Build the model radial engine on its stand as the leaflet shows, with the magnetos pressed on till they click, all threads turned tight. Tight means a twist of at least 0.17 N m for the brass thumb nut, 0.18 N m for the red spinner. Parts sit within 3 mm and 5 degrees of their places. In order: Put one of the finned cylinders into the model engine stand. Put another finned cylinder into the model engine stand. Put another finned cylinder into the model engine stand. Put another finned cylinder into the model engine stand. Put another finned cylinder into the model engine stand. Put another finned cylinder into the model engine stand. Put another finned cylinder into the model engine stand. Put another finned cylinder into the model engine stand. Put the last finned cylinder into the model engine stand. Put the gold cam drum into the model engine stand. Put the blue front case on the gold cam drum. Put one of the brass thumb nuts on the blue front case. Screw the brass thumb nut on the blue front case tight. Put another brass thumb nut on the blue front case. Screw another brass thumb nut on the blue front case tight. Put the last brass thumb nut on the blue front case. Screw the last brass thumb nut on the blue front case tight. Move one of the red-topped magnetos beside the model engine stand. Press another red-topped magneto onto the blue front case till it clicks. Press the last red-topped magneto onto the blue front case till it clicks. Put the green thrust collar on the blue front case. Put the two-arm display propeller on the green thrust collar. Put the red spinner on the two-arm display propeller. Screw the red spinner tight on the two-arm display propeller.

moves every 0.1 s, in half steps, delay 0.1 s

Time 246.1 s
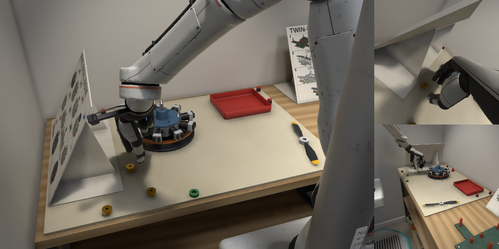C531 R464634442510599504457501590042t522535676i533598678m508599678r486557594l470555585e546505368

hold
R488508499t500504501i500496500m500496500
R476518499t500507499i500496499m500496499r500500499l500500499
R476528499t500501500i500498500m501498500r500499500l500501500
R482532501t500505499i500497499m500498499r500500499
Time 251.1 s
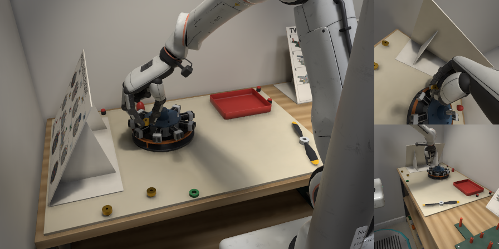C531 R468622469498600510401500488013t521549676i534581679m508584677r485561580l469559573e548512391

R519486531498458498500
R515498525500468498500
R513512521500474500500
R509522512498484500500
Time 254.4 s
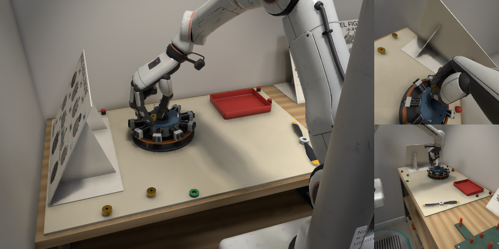C531 R472625478498600508403500476013t521549676i534581678m508584677r485561580l469559573e546518401

hold
hold
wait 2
R502498498500492500500
R502498498500484500500
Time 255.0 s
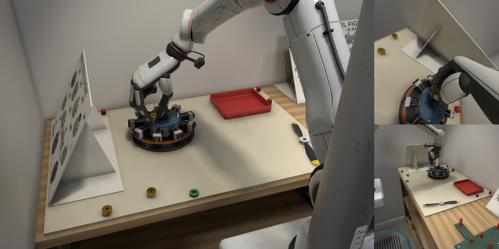C531 R472624478498600508403500476013t520549676i534581678m508584677r485561580l469559573e546518400

R504498498500478500500
R504498498500476500500
R502498498500478502500
R502498498500480502500
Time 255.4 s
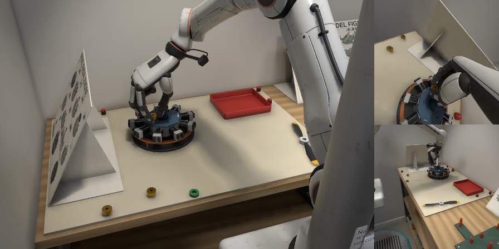C531 R472624478497600508408500461013t520549676i534581678m508584677r485561580l469559573e545521404

R502498498500486500500
R502500498500490500500
R502498498500494500500
hold
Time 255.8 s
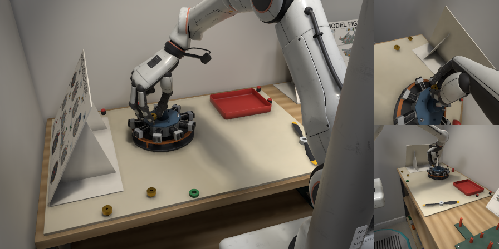C531 R472624478495599508413499451013t520549676i534581678m508584677r485561580l469559573e544523406

hold
R502500500500500502500
R504500500500500504500
R504504498500500504500
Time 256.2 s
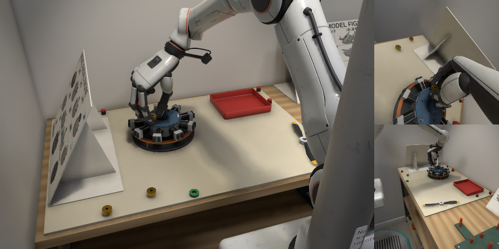C531 R472625478494599508414499450013t520549676i534581678m508584677r485561580l469559573e544523407

R502506498
R502508498
R502506498
R502506498
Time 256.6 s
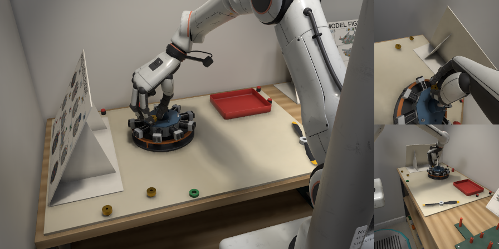C531 R472626478492599508414498450013t520549676i534581678m508584677r485561580l469559573e544523407

R502506498
hold
R502500500502502500500
R502498498502516500500
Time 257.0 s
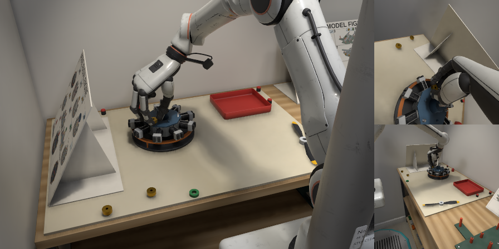C531 R472628478493599508413498450013t520548676i534581678m508584678r485561580l469559573e544524407

R502498498500530500500
R500498498500536502500
R500498498502534502500
R502498498502522500500
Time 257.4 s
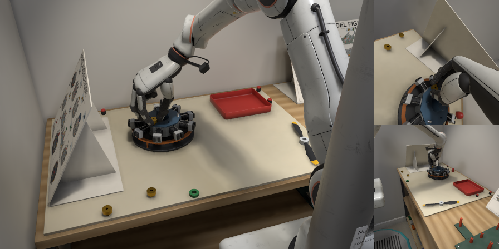C531 R472628477494599509405497470013t520548676i534581678m508584678r485561580l469559573e546520403

R502498498502506500500
hold
hold
R502498500500500500500t502510497i499493498m500495498
Rt499500500i500499500m500499500
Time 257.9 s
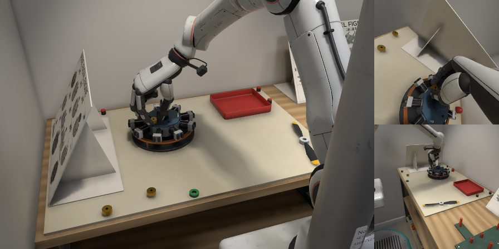C531 R472628477495599510403498476013t520548676i534581678m508584678r485561580l469559573e547518401

Rt500499500i500501500m500501500
Rt500499500i499502500m500502500
Rt500499500i499502500m500502500
Rt500498500i500503500m500503500
Rt501491500i500513500m500509500r500497504l501498503
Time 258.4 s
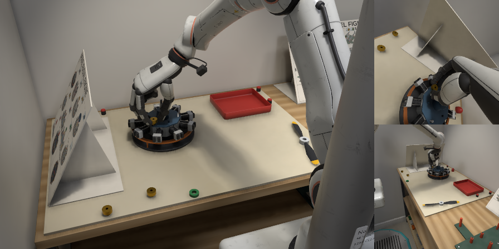C531 R472628478495599510403498476018t520546676i533584679m508587678r485561580l469559573e547518401

Ri500515499m500510500r501496505l501497505
R502498498t501494500i500510499m501506500r500498509l501497508
Ri500502500r500499506
Ri500498500l500500504
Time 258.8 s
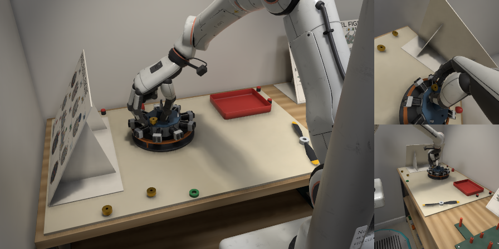C531 R472628478495599510403498476038t521538676i534597678m509596678r486558587l469556579e547518401

Rm500499500r500500503l501500502
R500498498504506500500r500500503l501500503
R498494498508518500500r500500503
R496492496510524500500r500500503
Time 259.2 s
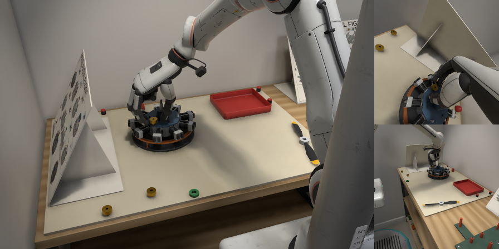C531 R472628478496599512402498479037t521537677i534596678m509595678r486557591l470556583e547517400

R498492496512524499500
R498496496508516498500l500500501
R500496498504506500500
hold
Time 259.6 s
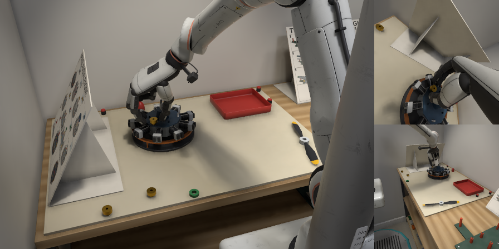C531 R471627478499598518400500494037t521537677i534596678m509595678r486557594l469556585e548513393

hold
hold
R487498479
R470498465
R459498472
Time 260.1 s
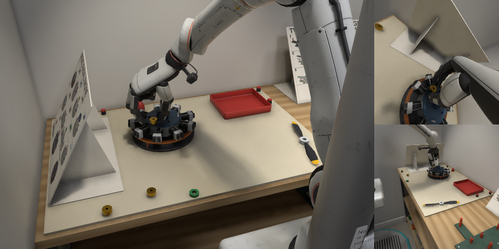C531 R470627476499598519400500494037t521537677i534595678m509595678r486557594l469556585e548513392

R458498490t501503500
R461498514t500507499
R470498535t497509499
R494500546t493508498
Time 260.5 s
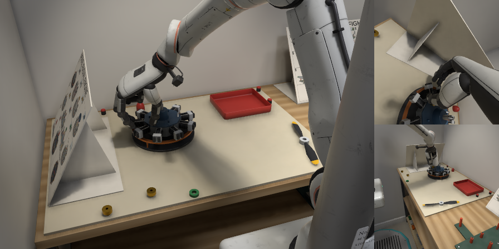C531 R462627473500598518400501494041t527533678i534595678m509595678r486557594l469556585e544514392

R518500545t492503499
R537498528t496498500
R548498508t498495501
R541496484t500495501
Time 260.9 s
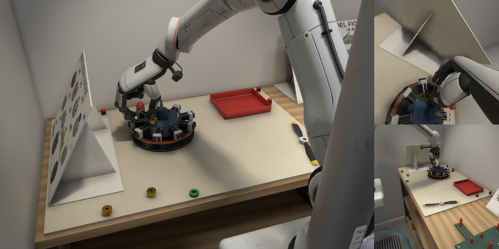C531 R463627482499598519400500494031t519543675i534595678m509595678r486557594l469556585e544517397

R530500467t502495501
R508500458t504496501
R488502457t505498501
R467500470t505501500
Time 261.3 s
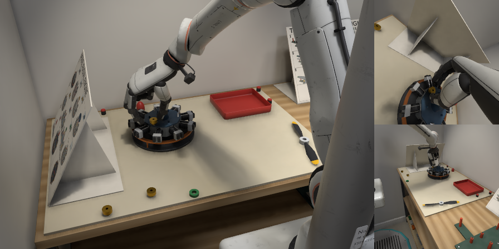C531 R469627476498598519400499494038t518536677i534595678m509595678r486557594l469556585e547513392

R457498488t504504500
R459500512t502506499
R470500533t499507499
R494498546t495506499
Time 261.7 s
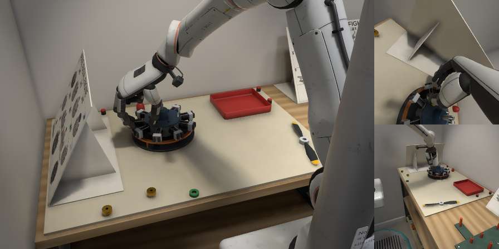C531 R462627473499598519400501494040t528534677i534595678m509595678r486557594l469556585e544514392

R518496547t491503499
R537498530t492498500
R548500508t493493501
R543498484t497491502
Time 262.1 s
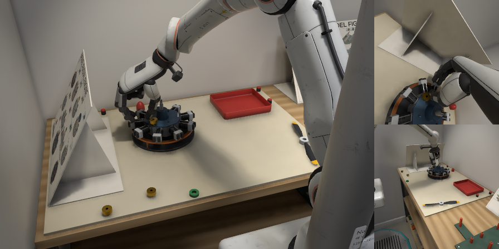C531 R463628482499598519400500494028t521546675i534595678m509595678r486557594l469556585e544517397

R530500467t501491502
R506498458t503494501
R486498459t504497501
R469500473t504501500
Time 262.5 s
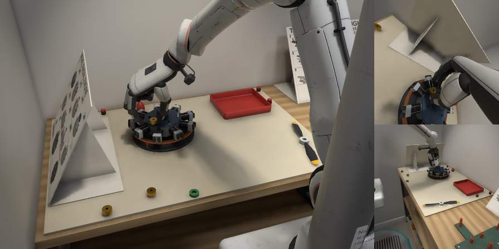C531 R469627476498598519400500494040t517534677i534595678m509595678r486557594l469556585e547513392

R460500490t504504500
R459498512t502507499
R470498535t499509499
R494498546t494509498
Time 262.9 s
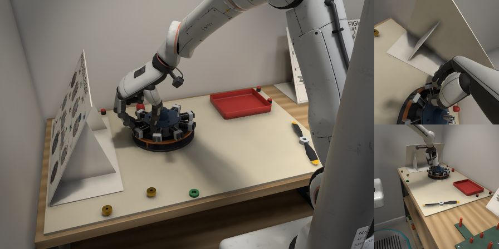C531 R462628473499598519400501494042t527531678i534595678m509595678r486557594l469556585e544514392

R518496549t490505499
R537496530t492499500
R548498508t494494501
R543498484t498492501
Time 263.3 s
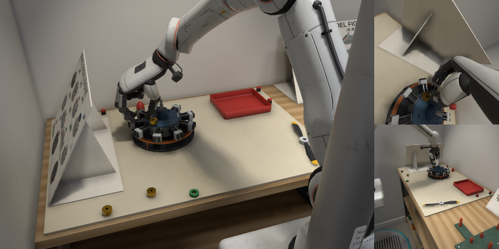C531 R463628481499598519400500494028t520546675i534595678m509595678r486557594l469556585e544517397

R533500472t501491501
R517500477t504493501
Rt505496501
Rt503500501
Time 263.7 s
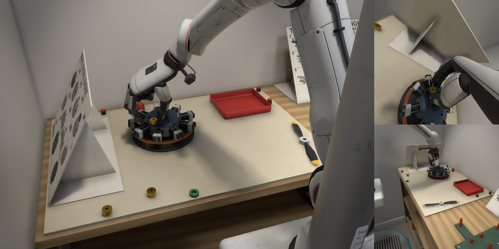C531 R470628478498598519400500494037t518537676i534595678m509595678r486557594l469556585e547513393

Rt502502500
R500498496
R493496482
R484496467t500502500
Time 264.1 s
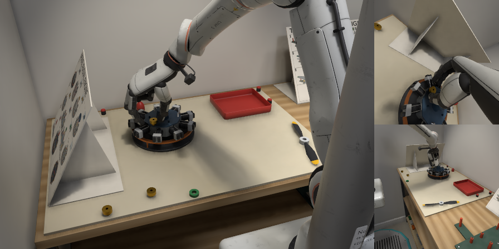C531 R470628477499598519400500494038t521536677i534595678m509595678r486557594l469556585e547513393

R469496473t501504500
R459498488
R459500512t501508499
R470498535t498510498
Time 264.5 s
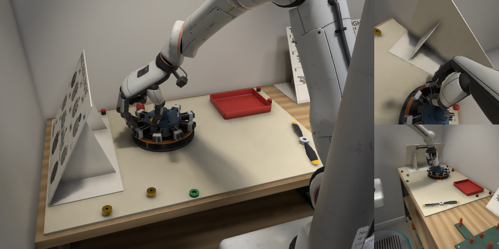C531 R464627472499598519400500494042t524532678i534595678m509595678r486557594l469556585e545513391

R492500546t494508498
R518498545t493502499
R537498526t497498500
R546496506t498495501
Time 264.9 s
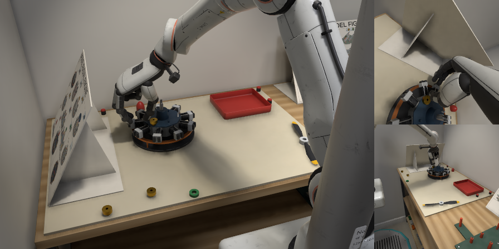C531 R461628480499598518400501494030t522544675i534595678m509595678r486557594l469556585e543517397

R541496484t501494502
R530500467t502493502
R510502458t504493502
R488502457t506496501
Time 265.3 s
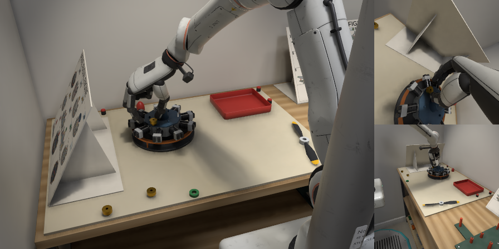C531 R469627479498598519400500494035t517539676i534595678m509595678r486557594l469556585e547514394

R469502469
R459500488t504503499
R459498512t501505499
R470498533t499507499
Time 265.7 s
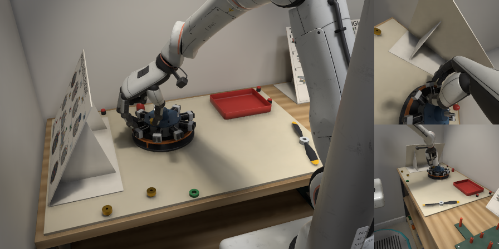C531 R464628473499598519400500494043t524531678i534595678m509595678r486557594l469556585e545513391

R492498544t495506499
R518498547t491503499
R539498530t492498500
R548498510t493493501
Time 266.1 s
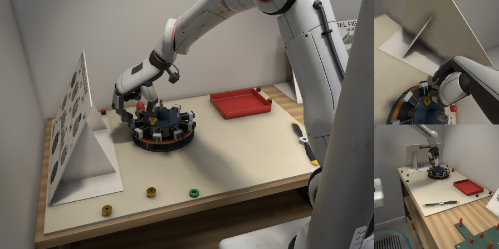C531 R461628480499598518400500494029t526545675i534595678m509595678r486557594l469556585e543517397

R543496484t496490502
R531500469t500491502
R515500477
R506500490t503498501
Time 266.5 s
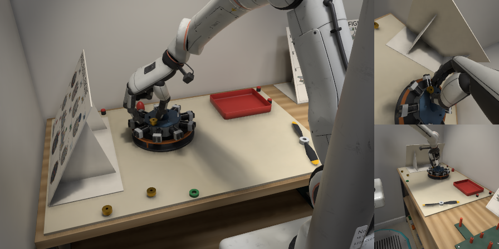C531 R469628479498598519400500494037t517537676i534595678m509595678r486557594l469556585e547514394

Rt503501500
Rt502502500
Rt502503499
R498500490
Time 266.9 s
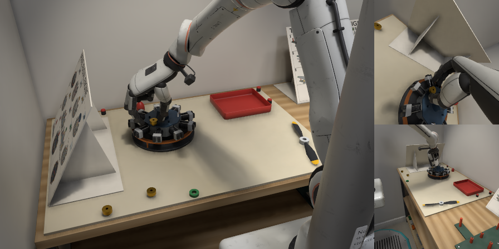C531 R470628478499598519400500494039t520535677i534595678m509595678r486557594l469556585e547513394

R493504482
R487504479t501503500
R483500481t501505500
R481498485
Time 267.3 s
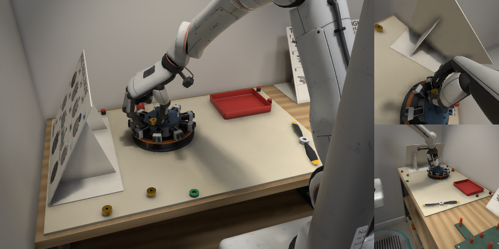C531 R468629475499598519400500494041t521533677i534595678m509595678r486557594l469556585e547513392

R480498489t501509499
R499498484t500510498
R523498485t498510498
R539496520t499504499
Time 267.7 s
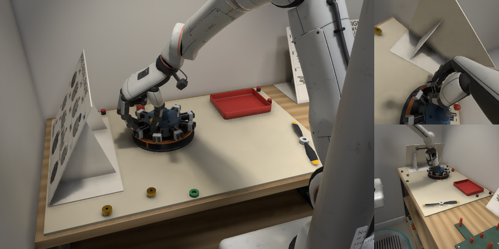C531 R466629472499598519400501494036t523538677i534595678m509595678r486557594l469556585e546512391

R539498556t499498500
R508500550t499496501
R479498525t499496501
R482498495
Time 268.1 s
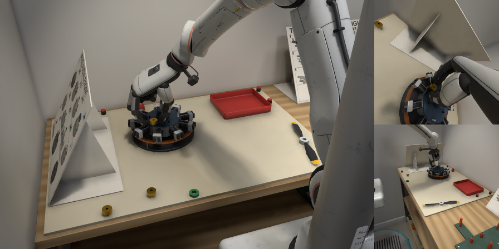C531 R471629480498598519400500494034t522540676i534595678m509595678r486557594l469556585e547514395

R499498480
R503496474t501502499
R497498474t502503499
R491498478t503504499
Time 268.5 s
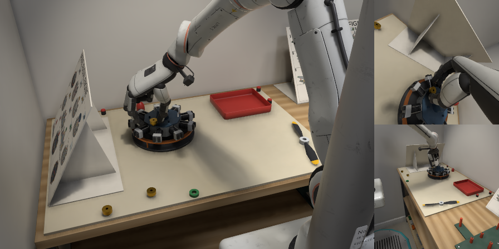C531 R469629477499598519400500494039t519534677i534595678m509595678r486557594l469556585e547514394

R485498479t503506499
R481498485t503508499
R480498489t501509498
R501498484t500510498
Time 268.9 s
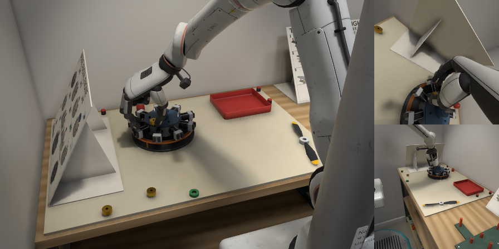C531 R466629473499598519400500494041t523533677i534595678m509595678r486557594l469556585e546513392

R525498483t498509498
R539496518t498503500
R537498556t498497501
R508500552t499495501
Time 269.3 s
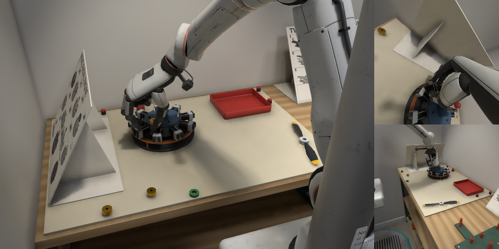C531 R470629473499598520400500494031t522543675i534595678m509595678r486557594l469556585e548512391

R479500525t499496501
R480498495
R499496480
R503496474
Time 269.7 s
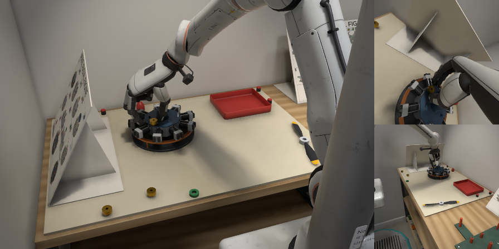C531 R468629480499598519400500494039t520535677i534595678m509595678r486557594l469556585e546515396

R499498474t502504499
R491498478t503505499
R485498479t504506499
R481498485t503508499
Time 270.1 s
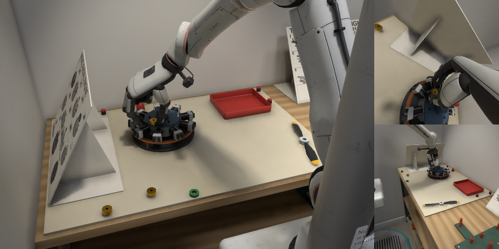C531 R468629475499598519400500494041t520533677i534595678m509595678r486557594l469556585e547513392

R480498489t502509499
R501498484t500510498
R523498483t498510498
R539496520t498503499
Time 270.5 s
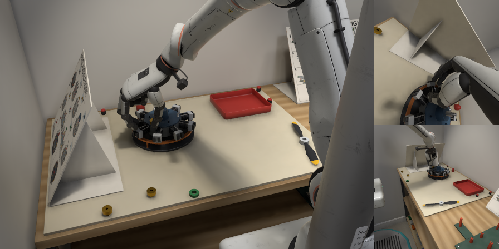C531 R466629472499598519400500494035t524539677i534595678m509595678r486557594l469556585e546512391

R537498558t498497501
R508500552t499495501
R479500523t499496501
R480496495
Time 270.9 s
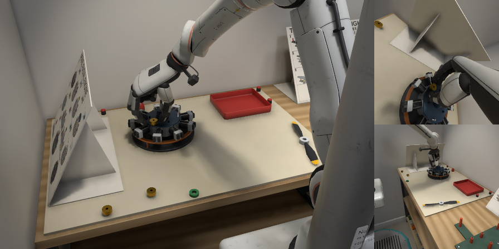C531 R471629480498598519400500494034t522540676i534595678m509595678r486557594l469556585e547514395

R499496480
R503496474
R499500472t502503499
R491498476t504505499
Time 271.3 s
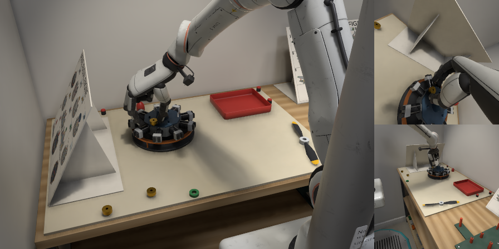C531 R469629478499598519400500494040t519534677i534595678m509595678r486557594l469556585e547514394

R485498479
R481498485t504508499
R479498485t504511499
R497498480t504514498
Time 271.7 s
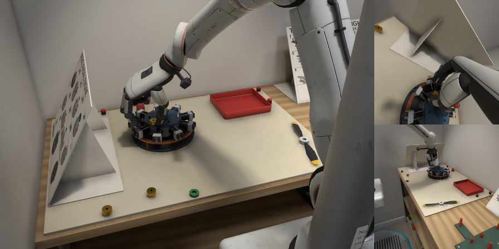C531 R467629474499598519400500494045t520529678i534595678m509595678r486557594l469556585e546513392

R519498479t502517497
R539498518t499505499
R537498558t498497501
R509500554t498494501
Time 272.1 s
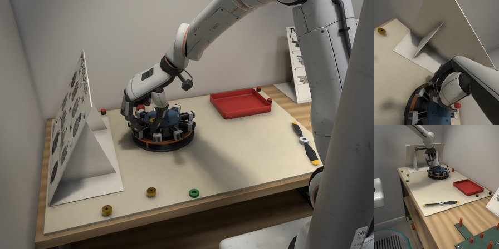C531 R469629473499598520400500494030t524544675i534595678m509595678r486557594l469556585e548512391

R479498523t497495501
R480498495t499498500
R499498480
R503498474
